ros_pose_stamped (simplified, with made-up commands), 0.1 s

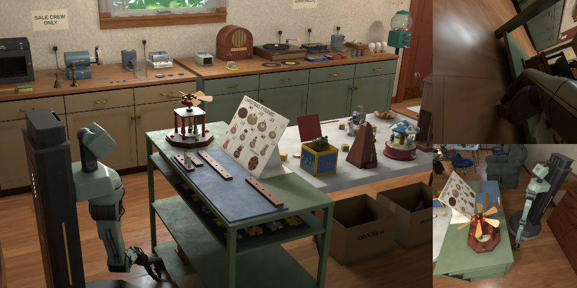R 460 390 20, 26 -34 -91, 82 57 2, 0, tips 20 41 148, 22 67 150, 8 52 86, -14 49 76. Base. Camera -416 -1707 1772, 47 79 -38, 86 -51 1
pose: {position: {x: 0.4603, y: 0.3902, z: 0.0196}, orientation: {x: 0.453, y: 0.865, z: -0.092, w: 0.196}}
gripper: {position: 0.0000}
thumb: {thumb_x: 0.0197, thumb_y: 0.0411, thumb_z: 0.1482}
index: {index_x: 0.0220, index_y: 0.0674, index_z: 0.1497}
middle: {middle_x: 0.0081, middle_y: 0.0515, middle_z: 0.0863}
ring: {ring_x: -0.0136, ring_y: 0.0488, ring_z: 0.0762}
base: {forward: 0.0000, left: 0.0000, turn_left: 0.000}

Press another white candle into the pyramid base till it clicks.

pose: {position: {x: 0.4603, y: 0.3902, z: 0.0195}, orientation: {x: 0.453, y: 0.865, z: -0.093, w: 0.196}}
gripper: {position: 0.0001}
thumb: {thumb_x: 0.0206, thumb_y: 0.0481, thumb_z: 0.1462}
index: {index_x: 0.0230, index_y: 0.0604, index_z: 0.1477}
middle: {middle_x: 0.0081, middle_y: 0.0515, middle_z: 0.0823}
ring: {ring_x: -0.0136, ring_y: 0.0488, ring_z: 0.0732}
